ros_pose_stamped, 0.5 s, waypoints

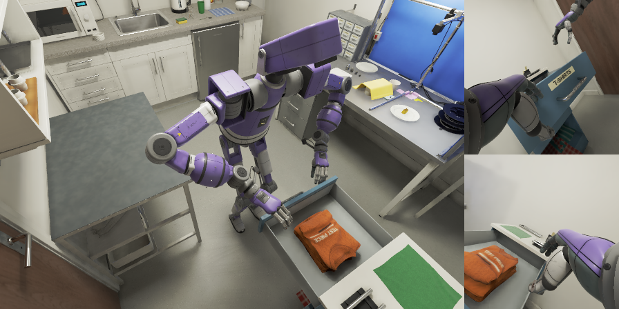R 442 -200 164, 46 27 -85, 84 17 51, 68, tips 15 5 125, 21 88 126, 4 88 125, -13 89 121. L 315 152 11, 38 -40 -84, -70 47 -54, 68, tips 15 -6 124, 21 -88 126, 4 -88 126, -11 -87 122. Base. Camera 695 -566 973, -57 34 -75, 51 86 0
right_pose: {position: {x: 0.4417, y: -0.1999, z: 0.1644}, orientation: {x: 0.592, y: 0.757, z: 0.257, w: 0.102}}
right_gripper: {position: 0.0676}
right_thumb: {thumb_x: 0.0145, thumb_y: 0.0054, thumb_z: 0.1246}
right_index: {index_x: 0.0207, index_y: 0.0879, index_z: 0.1257}
right_middle: {middle_x: 0.0037, middle_y: 0.0882, middle_z: 0.1255}
right_ring: {ring_x: -0.0128, ring_y: 0.0888, ring_z: 0.1213}
left_pose: {position: {x: 0.3154, y: 0.1523, z: 0.0114}, orientation: {x: -0.434, y: 0.854, z: -0.275, w: 0.084}}
left_gripper: {position: 0.0677}
left_thumb: {thumb_x: 0.0149, thumb_y: -0.0056, thumb_z: 0.1242}
left_index: {index_x: 0.0210, index_y: -0.0884, index_z: 0.1256}
left_middle: {middle_x: 0.0036, middle_y: -0.0882, middle_z: 0.1256}
left_ring: {ring_x: -0.0115, ring_y: -0.0869, ring_z: 0.1215}
base: {forward: 0.0000, left: 0.0000, turn_left: 0.000}

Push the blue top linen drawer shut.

right_pose: {position: {x: 0.4423, y: -0.1998, z: 0.1640}, orientation: {x: 0.592, y: 0.757, z: 0.256, w: 0.102}}
right_thumb: {thumb_x: 0.0147, thumb_y: 0.0051, thumb_z: 0.1243}
right_index: {index_x: 0.0210, index_y: 0.0884, index_z: 0.1254}
right_middle: {middle_x: 0.0037, middle_y: 0.0883, middle_z: 0.1255}
left_pose: {position: {x: 0.3612, y: 0.1490, z: 0.0093}, orientation: {x: -0.461, y: 0.835, z: -0.283, w: 0.107}}
left_thumb: {thumb_x: 0.0147, thumb_y: -0.0047, thumb_z: 0.1245}
left_index: {index_x: 0.0213, index_y: -0.0878, index_z: 0.1258}
left_middle: {middle_x: 0.0036, middle_y: -0.0883, middle_z: 0.1256}
left_ring: {ring_x: -0.0130, ring_y: -0.0893, ring_z: 0.1215}
base: {forward: 0.0000, left: -0.0001, turn_left: 0.000}
